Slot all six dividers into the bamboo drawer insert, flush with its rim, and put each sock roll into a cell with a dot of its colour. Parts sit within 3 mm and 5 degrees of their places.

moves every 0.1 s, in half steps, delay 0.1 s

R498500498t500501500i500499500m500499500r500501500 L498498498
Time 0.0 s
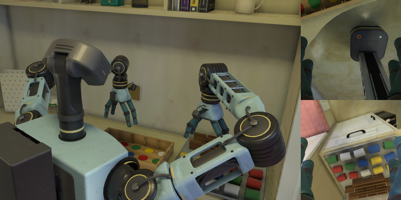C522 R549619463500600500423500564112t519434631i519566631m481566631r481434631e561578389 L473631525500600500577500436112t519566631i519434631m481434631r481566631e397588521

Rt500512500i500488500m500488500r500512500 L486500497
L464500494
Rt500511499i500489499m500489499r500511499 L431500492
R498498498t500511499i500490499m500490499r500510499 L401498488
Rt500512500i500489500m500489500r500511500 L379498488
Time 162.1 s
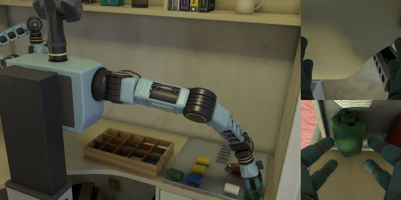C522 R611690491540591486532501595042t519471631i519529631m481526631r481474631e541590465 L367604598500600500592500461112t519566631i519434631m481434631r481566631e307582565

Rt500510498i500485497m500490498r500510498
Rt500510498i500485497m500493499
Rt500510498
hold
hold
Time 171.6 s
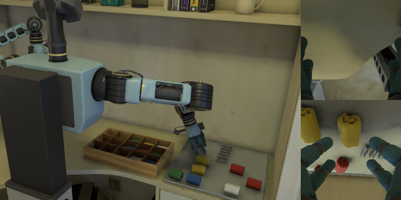C522 R564681551541591492520500598047t519469631i519532631m481532631r481468631e545593490 L367604598500600500592500461112t519566631i519434631m481434631r481566631e307582565

R538538492500498500500
R536542492
R526540492
R514530495
hold
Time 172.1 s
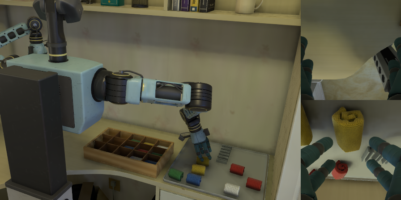C522 R570689550541591492519500598047t519469631i519532631m481532631r481468631e544595492 L367604599500600500592500461112t519566631i519434631m481434631r481566631e307582565

R502506498
hold
Rt500510500i500489500m500490500r500510500
R498500498t500503500i500495500m500496500r500505500
Rt500506498i500491498m500491498r500509498
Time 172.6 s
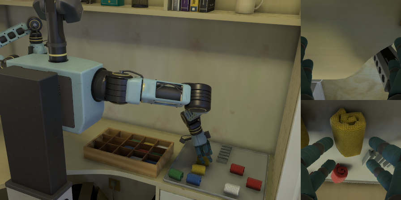C522 R571690550541591492519500598042t519472632i519530631m481527631r481473631e544595493 L367604598500600500592500461112t519566631i519434631m481434631r481566631e307582565

Rt500508497i500486496m500490497r500510497
Ri500487497
Rt500510498i500485497m500492498r500508498
hold
hold
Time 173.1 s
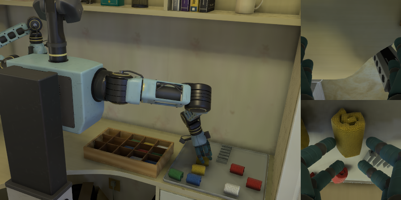C522 R571690550541591492519500598038t519473630i519527631m481516628r481484628e544595493 L367604599500600500592500461112t519566631i519434631m481434631r481566631e307582565

Ri500486497m500498500r500502500
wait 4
R498498500
hold
hold
Rt500510498i500486496m500497499r500503499
hold
hold
R498476498
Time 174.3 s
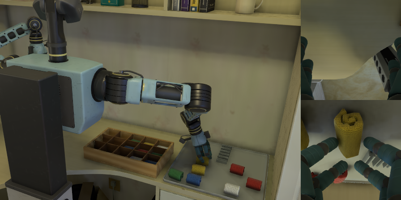C522 R570690550541591492519500598032t519476630i519525631m481512627r481488627e544595493 L367604599500600500592500461112t519566631i519434631m481434631r481566631e307582565

R498448498
R498412498
R492392499
R460398497500502500500
R424422497500506500500
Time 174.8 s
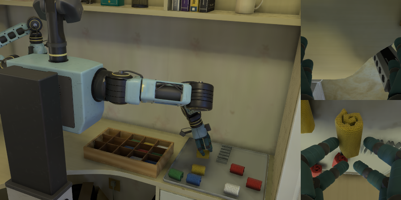C522 R569676550541591492519500598031t519477630i519524631m481511627r481489627e545590485 L367604598500600500592500461112t519566631i519434631m481434631r481566631e307582565

R390454497500508500500
R372478498500508500500e500496526
R362492497498508500500e500498538
R358496497498510500500e499504550
R358498497498510500500e496508564
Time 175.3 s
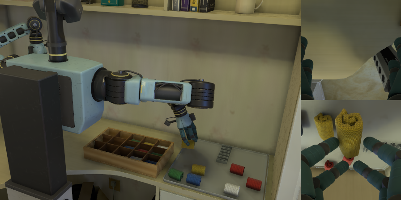C522 R546668550541591491523499597031t519477630i519524631m481511627r481489627e545590489 L367604599500600500592500461112t519566631i519434631m481434631r481566631e307582565

R357498495500510500500e493510573
R357498495500510500500e487512583
R357498495500510502500
R358498497500510502500
R358498497500508502500
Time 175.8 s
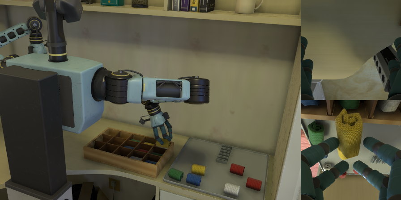C522 R517668550541590488530499595031t519477630i519524631m481511627r481489627e542592506 L367604599500600500592500461112t519566631i519434631m481434631r481566631e307582565

R357498495500508502500
R357498495498508502500e441532608
R359500495498510502500e433528607
R369500497500508502500e423512605
R398506497500508500500e435506582
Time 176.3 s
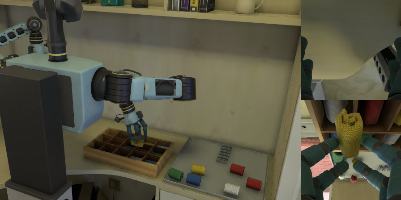C522 R488667550540590485536500593031t519477630i519524631m481511627r481489627e530598528 L367604599500600500592500461112t519566631i519434631m481434631r481566631e307582565

R428510495
R460516495
R480520495t500507499i500485496m500500501r500500501
hold
R498508498
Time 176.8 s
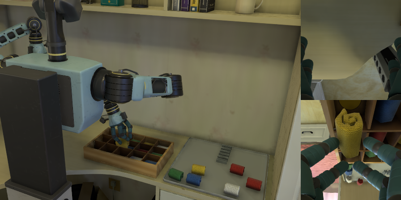C522 R475670549540590484538500592031t519477631i519524631m481511627r481489627e523600535 L366604599500600500592500461112t519566631i519434631m481434631r481566631e307582565

hold
R500500498500500502500i500488496m500501500r500499500
Rt500507498i500489497m500502500r500498500
R502500498i500490497r500497500
Rm500502501
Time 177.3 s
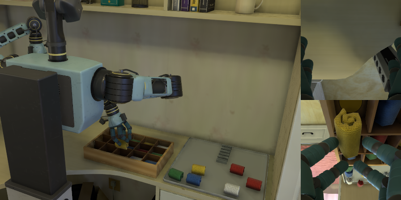C522 R475671550539591484538500592031t519476631i519523631m481512628r481488628e523600535 L366604599500600500592500461112t519566631i519434631m481434631r481566631e307582565

R502510498t500508498i500488496m500499500r500501500
R502526498i500487496
R502540496t500509498
R502550496
R502548496
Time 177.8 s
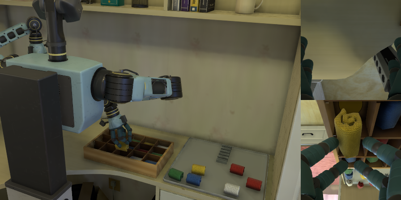C522 R475675550539591483538500592031t519477631i519523631m481512628r481488628e523603535 L366604599500600500592500461112t519566631i519434631m481434631r481566631e307582565

R502542498
R502528498t500504499i500494498
Rt500499500i500501500
R500506496t500498500i500502500m500502500r500498500
Rt500496500i500503500m500505500r500495500
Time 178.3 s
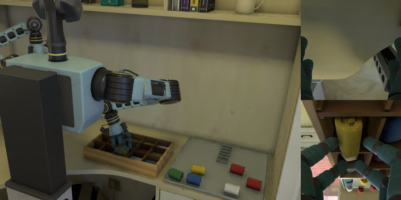C522 R475682550539591483538500592032t519476631i519525631m481512628r481488628e522606535 L367604599500600500592500461112t519566631i519434631m481434631r481566631e307582565

Rt500494500i500506500m500512502r500488502
Rt500494500m500513502r500487502
Rt500498500i500502500m500511502r500489502
Rt500498500r500493501
Rm500504501r500496501
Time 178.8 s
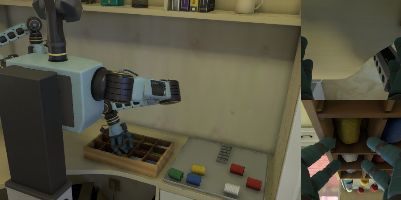C522 R475682549539591484538500592041t519472631i519529631m481524630r481476630e522606535 L367604599500600500592500461112t519566631i519434631m481434631r481566631e307582565

Rt500497501i500500501r500497501
Rm500502501
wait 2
R508482493t500494500i500503500m500503500r500497500
R519464489t500493500i500504500
R552464475t500494500i500503500e546464465
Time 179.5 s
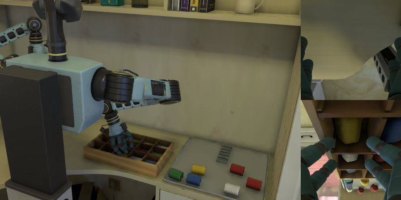C522 R476681549539591484538500592045t519468631i519530631m481530631r481470631e523605534 L366605599500600500592500461112t519566631i519434631m481434631r481566631e307582565

R586476462t500500499i500501500
R609490451500502500500t500503500
R621498446
R623502444
R623502444500502498500
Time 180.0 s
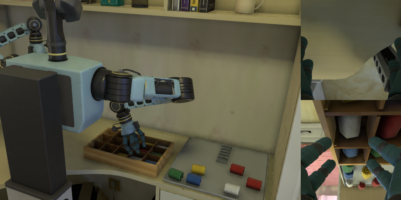C522 R495677541538591484539500592047t519468631i519532631m481532631r481469631e538597515 L367604599500600500592500461112t519566631i519434631m481434631r481566631e307582564

R623502444e546468369
R622504442e533468366
R622504442e519478358
R623504444500502500500e505488355
R625504444
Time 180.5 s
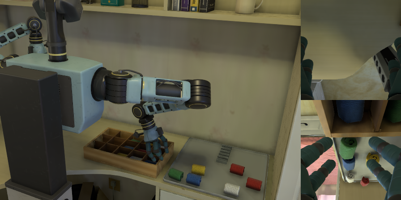C522 R520678530538591483540500592047t519468631i519532631m481532631r481469631e545592486 L367604599500600500592500461112t519566631i519434631m481434631r481566631e307582565

R625504444
R624504442
R624502442
R625502444500502496500
R625502444
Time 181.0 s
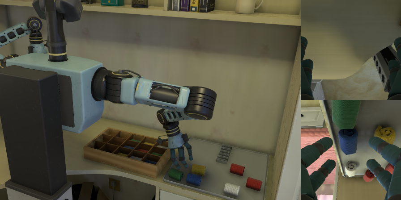C522 R546679518537591483541500591047t519468631i519532631m481532631r481469631e540589462 L367604598500600500592500461112t519566631i519434631m481434631r481566631e307582565

R625504444e474496446
R625504444e477502455
R623502446
R617502446500502500500
R597502456
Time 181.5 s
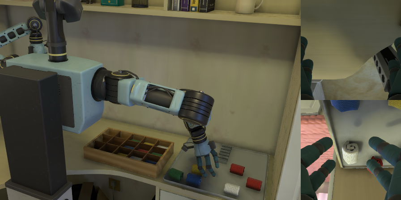C522 R572680507538591482541500591047t519468631i519532631m481532631r481469631e536588453 L367604598500600500592500461112t519566631i519434631m481434631r481566631e307582565

R576500465
R545498481
R521498491
hold
hold
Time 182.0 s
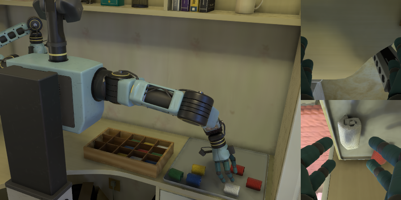C522 R585680501538591482542500591047t519468631i519532631m481532631r481469631e536588453 L367604598500600500592500461112t519566631i519434631m481434631r481566631e307582565

hold
R510510493500500498500
R523522486
R533534482
R537540482
R529540486
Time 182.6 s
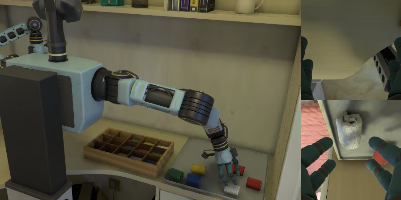C522 R589684499538591482542500591047t519468631i519532631m481532631r481469631e538589456 L367604598500600500592500461112t519566631i519434631m481434631r481566631e307582565

R517536491
R508524493
hold
hold
Rt500506500i500494500m500494500r500506500
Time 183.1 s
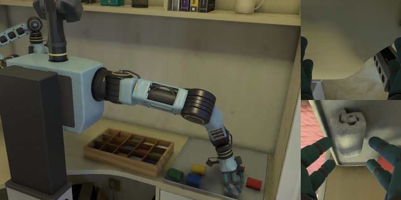C522 R592690498538591482542500591047t519468631i519532631m481532631r481469631e539589460 L367604598500600500592500461112t519566631i519434631m481434631r481566631e307582565

Rt500502500i500497500m500497500r500503500
Rt500505499i500492499m500492499r500508499
Rt500508498i500487497m500489497r500511497
Rt500509498i500486496m500488497r500511497
Rt500510498i500484496m500490497r500510497
